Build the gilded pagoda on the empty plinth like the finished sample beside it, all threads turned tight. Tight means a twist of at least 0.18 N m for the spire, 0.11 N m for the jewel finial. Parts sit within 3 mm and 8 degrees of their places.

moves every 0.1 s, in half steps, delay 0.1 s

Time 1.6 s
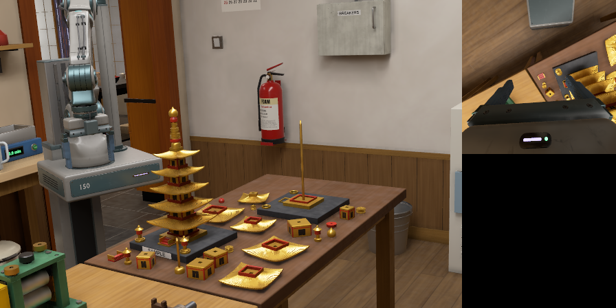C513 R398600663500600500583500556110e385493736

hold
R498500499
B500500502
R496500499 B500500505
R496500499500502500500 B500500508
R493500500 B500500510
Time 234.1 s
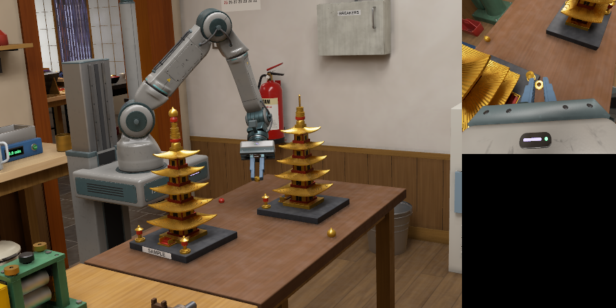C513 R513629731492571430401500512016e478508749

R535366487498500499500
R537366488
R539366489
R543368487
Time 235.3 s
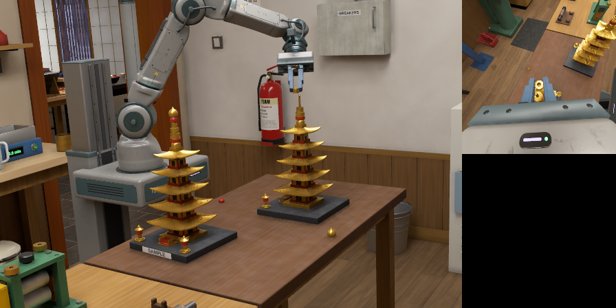C513 R545564720492571430401500512016e467500742

hold
hold
R505506516
R507510530
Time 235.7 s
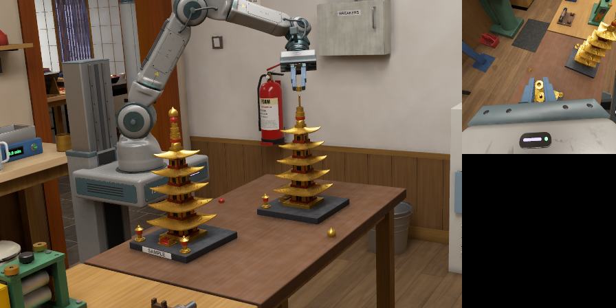C513 R546564720492571430401500512016e468501742

R505512526
R501514511
R498520499
R498530499
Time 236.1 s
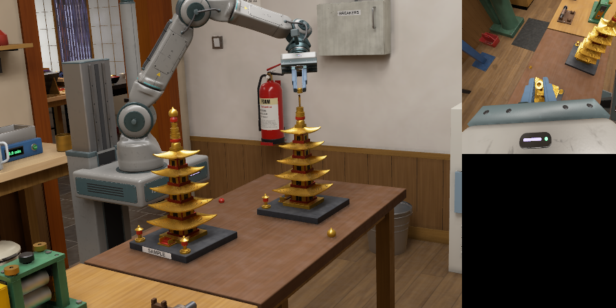C513 R547567725492571430401500512016e469502743

R500540500
R501544498
R501534498
R500524500
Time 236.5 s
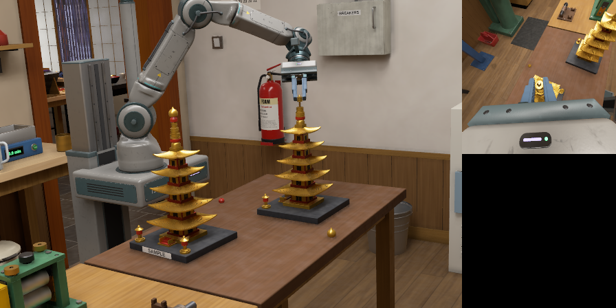C513 R547574724492571430401500512016e471503743

R500514500
hold
hold
R500502500500500500522
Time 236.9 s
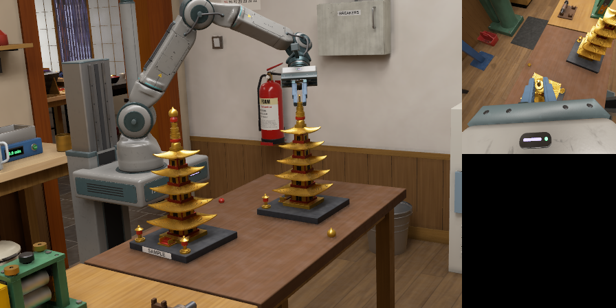C513 R547577724492571430401501512016e472504743

hold
hold
hold
R500498500
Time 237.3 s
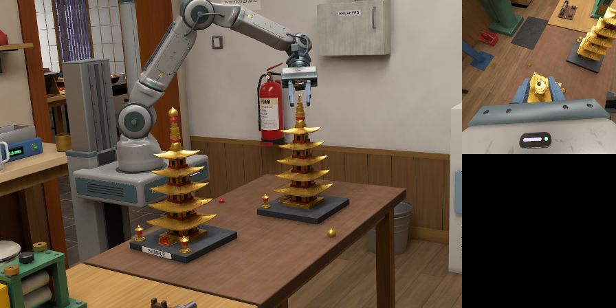C513 R547577724492571430401500512038e472504744

hold
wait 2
R502488514
R501478531
R494480551500506500500
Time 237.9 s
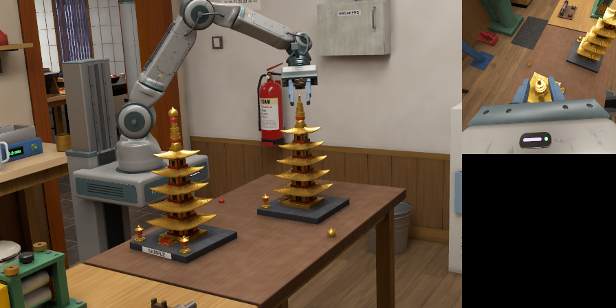C513 R547575727492571430401500512038e472504745

R479494560500512500500
R454536553500524500500
R428578541500534500500
R416602531500538500500
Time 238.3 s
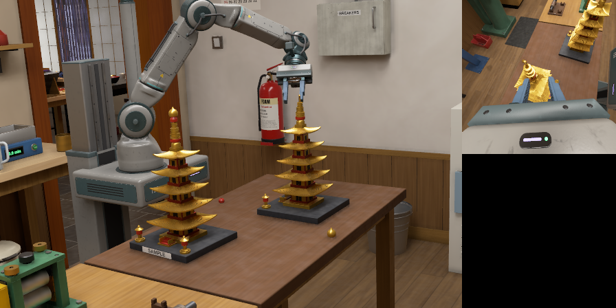C513 R538581738482571432404501527038e473505748

R414602530502538501500
R414602533502540501500
R414602533502540501500
R414604533500540500500
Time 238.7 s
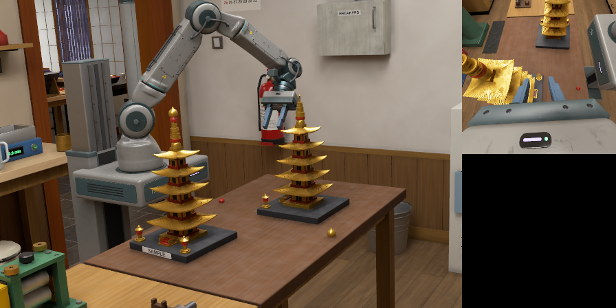C513 R521602745463571439415500552038e477508751

R414602533500538500500
R414602533503538500500
R416602534503538500500
R414600533500540500500
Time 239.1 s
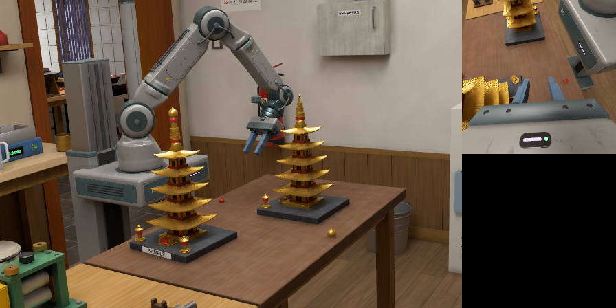C513 R503624751449571452432501573038e484514753

R417600532500540500500
R421594530503536500500
R429586526503532500500
R446566521501526498500
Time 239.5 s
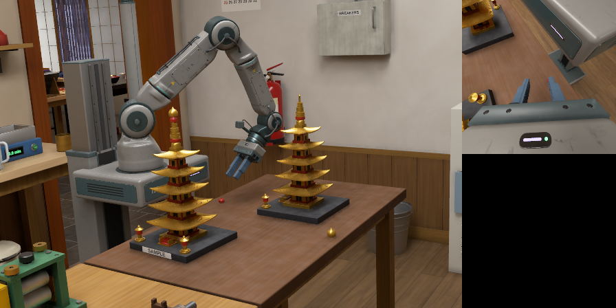C513 R487643758438571466453500588038e491523754

R462548516500518500500
R480524510500510500500
hold
hold
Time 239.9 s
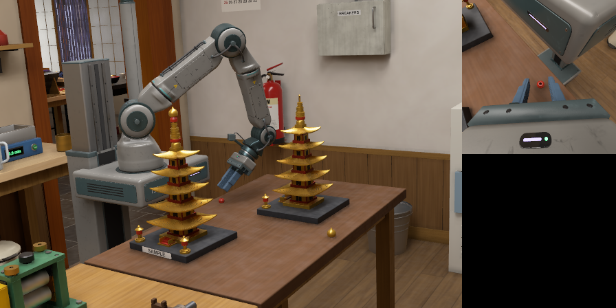C513 R481650760435570472461501592038e494527755

hold
hold
R494510498
R488522496
R484534495
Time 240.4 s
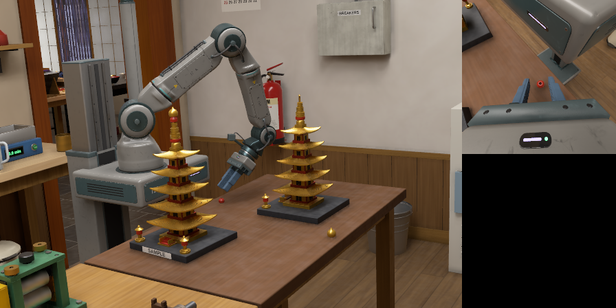C513 R481651760435571472461501592038e495528755

R485538496
R491536498
R497528498
R501516498
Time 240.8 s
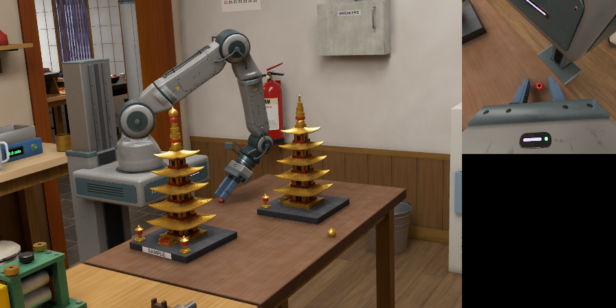C513 R479659759435571472461501592038e498533756

R500506500
hold
R500500500501500498489
hold
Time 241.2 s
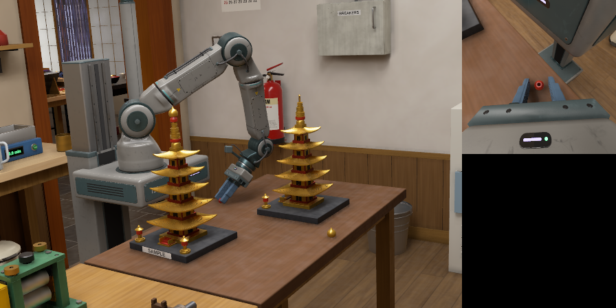C513 R478660759435571472461501592038e499534757

hold
hold
R500498500500500500473
hold
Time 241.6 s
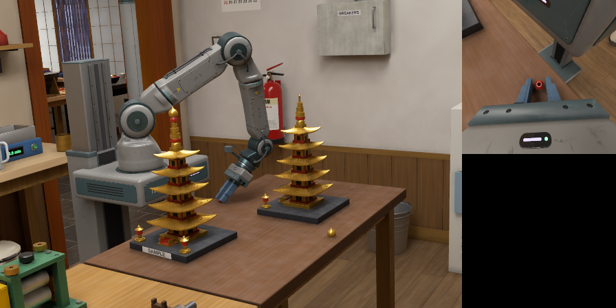C513 R479660759436571472461501592018e499534756

hold
R498500499
hold
hold
R500500500
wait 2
R500482500
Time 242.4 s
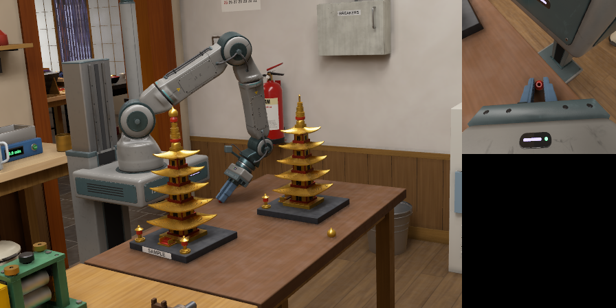C513 R479660759436571472461501592018e499534756

R504460498500496500500
R520432490500486500500
R540414481499472502500
R562400472499458502500
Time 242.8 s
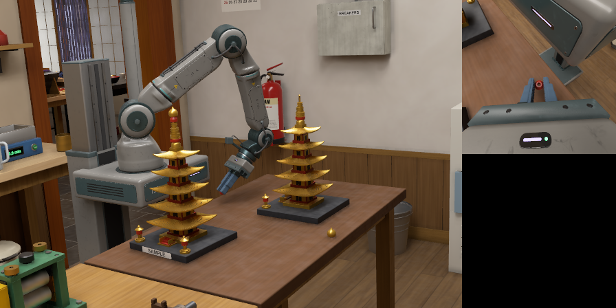C513 R483648757439571466452500588018e492524755

R573394468499448502500
R580392465500444500500
R582392465500442500500
R584390463497442500500
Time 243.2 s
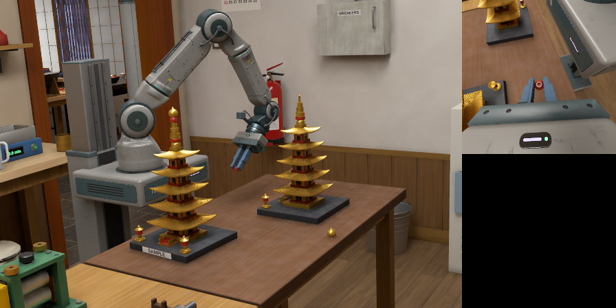C513 R498626750455571446423500564018e481512754

R582390465497442500500
R584390466498444499500
R584390466500444500500
R584392463500444500500
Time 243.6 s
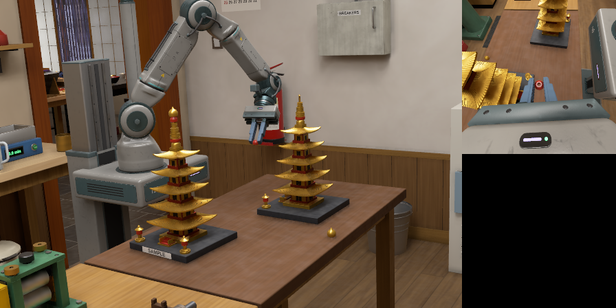C513 R516603743480571433404500529018e469502751

R582392465497442500500
R583392468498442499500
R580392468498444499500
R576398470498448499500
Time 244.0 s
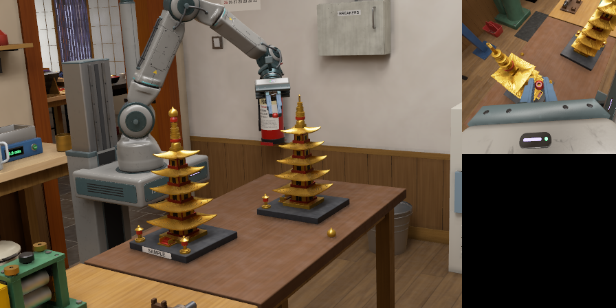C513 R532581736508571430401500489018e457496746

R568410474498454499500
R553430480500464500500
R538450484500474500500
R519474492500484500500
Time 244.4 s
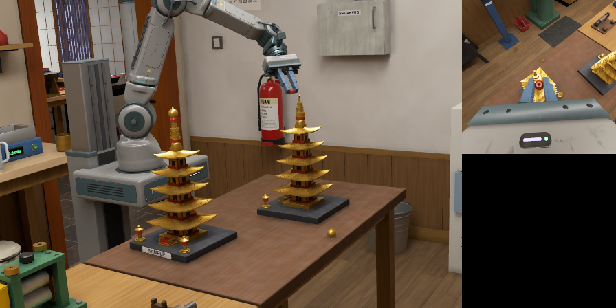C513 R544565732526571435407500463018e450493743

R507492498
hold
R500502500
hold
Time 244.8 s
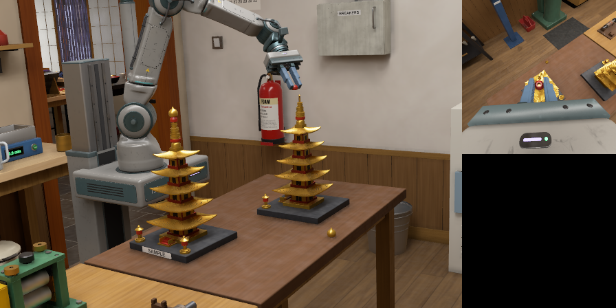C513 R545564731528571435408500460018e449492743

hold
R504500488
R511502476
R514506465
R513510467
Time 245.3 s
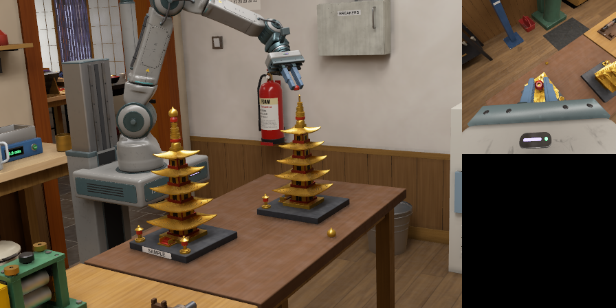C513 R547565727528571435408500461018e450493742

R507510480
R502510494
R500514500
R500518500
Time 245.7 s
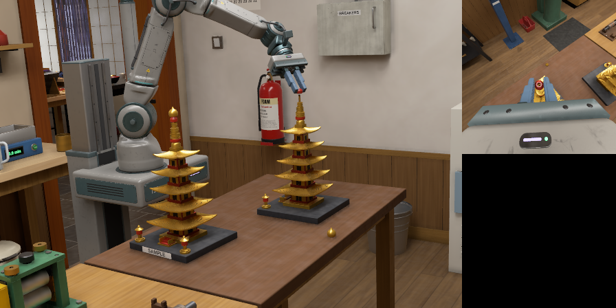C513 R547567725528571435408500461018e452493742

R500522500
R500522500
R500522500
R500518500
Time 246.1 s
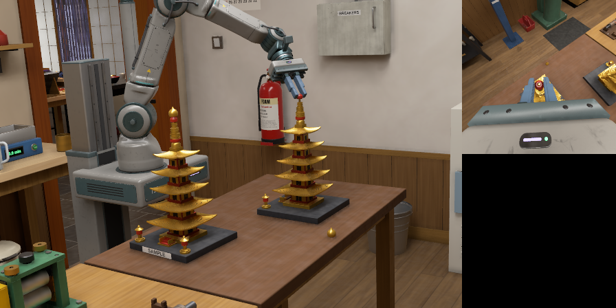C513 R548572725528571435408500461018e453494742

R500510500
hold
hold
R500500500500500500522
hold
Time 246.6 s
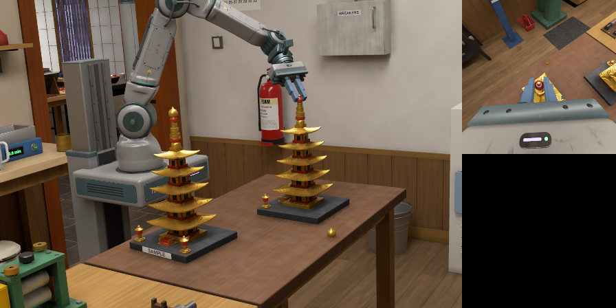C513 R548573725528571435408500461018e454494742

hold
hold
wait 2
R493488515
R488474526
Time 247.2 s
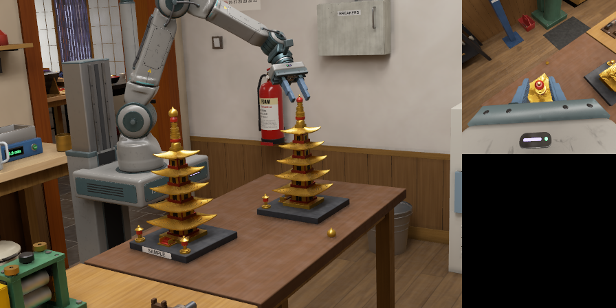C513 R547573725528571435408500461040e453494742

R488462516508494503500
R494462485517488508503
R508472433527482514500
R522490396534476518500
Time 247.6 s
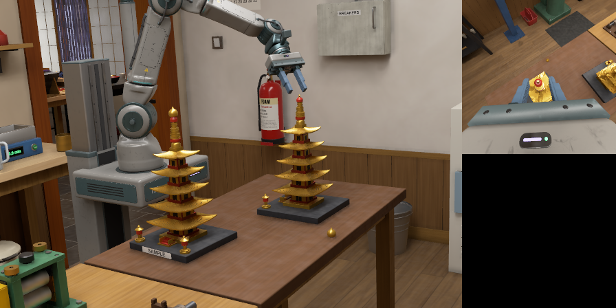C513 R546566723529579445411500454043e447491739

R532508373534472521500
R532526373533472523500
R527554387530476520500
R522584403525478520500
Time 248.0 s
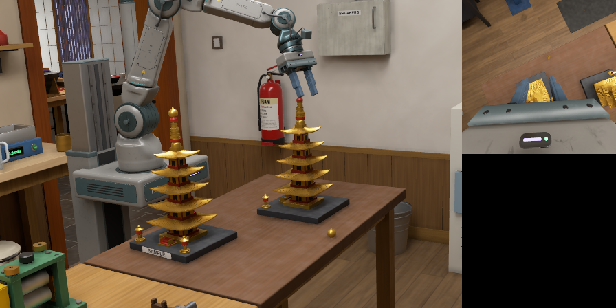C513 R552571698523593471421500438043e454495727

R516612424518482516500
R514626440513486513500
R511632450511488511500
R511632453510490510500
